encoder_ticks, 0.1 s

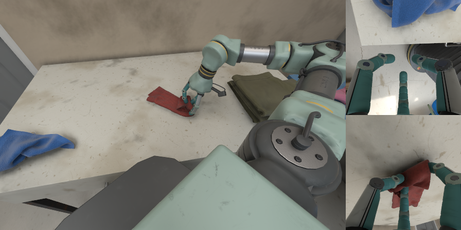R joints 88 90 -92 123 -113 85 110, 365 -410 806, 18 20 -96, 19 95 23, 37, tips 0 -7 145, 48 28 147, -14 11 148. L joints 108 57 -102 97 -99 99 -82, 491 296 898, 0 -25 -97, -1 -97 25, 39, tips 0 28 146, 24 -14 147, -24 -14 146. Torso joints 229. Base. Head -42 50. Camera 81 -52 1260, 48 -43 -77, -67 -74 0
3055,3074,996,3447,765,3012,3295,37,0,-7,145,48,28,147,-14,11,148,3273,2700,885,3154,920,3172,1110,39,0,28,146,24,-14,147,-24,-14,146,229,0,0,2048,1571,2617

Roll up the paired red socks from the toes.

3067,3034,1006,3442,720,3110,3305,23,0,-1,142,48,28,147,-2,1,142,3273,2700,885,3154,920,3172,1109,39,0,28,147,24,-15,147,-24,-14,146,229,0,0,2048,1571,2617
